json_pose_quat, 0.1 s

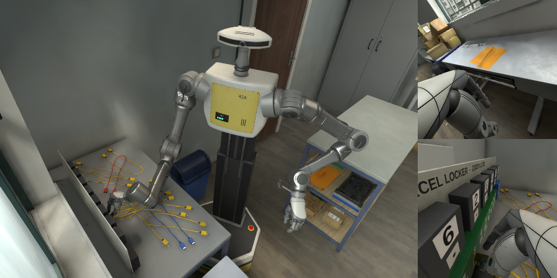R 547 -443 71, 44 -24 -86, -48 -88 0, 8, tips 16 33 135, 17 66 135, 7 48 68, -11 47 60. L 303 373 118, 9 -15 -98, -87 -50 0, 17, tips 15 -27 134, 16 -74 136, 7 -47 80, -11 -43 72. Base. Camera 1110 258 1146, -75 -28 -61, -38 92 4
{"right": {"position": [0.547, -0.443, 0.071], "rotation": [0.063, 0.935, -0.240, 0.254], "gripper": 0.008, "thumb": [0.016, 0.033, 0.135], "index": [0.017, 0.066, 0.135], "middle": [0.007, 0.048, 0.068], "ring": [-0.011, 0.047, 0.060]}, "left": {"position": [0.303, 0.373, 0.118], "rotation": [0.043, 0.862, -0.499, 0.077], "gripper": 0.017, "thumb": [0.015, -0.027, 0.134], "index": [0.016, -0.074, 0.136], "middle": [0.007, -0.047, 0.080], "ring": [-0.011, -0.043, 0.072]}, "base": [0.000, 0.000, 0.000]}

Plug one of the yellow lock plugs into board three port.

{"right": {"position": [0.521, -0.466, 0.080], "rotation": [0.047, 0.949, -0.178, 0.257], "gripper": 0.017, "thumb": [0.015, 0.026, 0.134], "index": [0.016, 0.075, 0.135], "middle": [0.007, 0.045, 0.073], "ring": [-0.011, 0.046, 0.065]}, "left": {"position": [0.302, 0.374, 0.119], "rotation": [0.042, 0.862, -0.499, 0.078], "index": [0.017, -0.075, 0.136], "middle": [0.006, -0.047, 0.080], "ring": [-0.011, -0.043, 0.071]}}
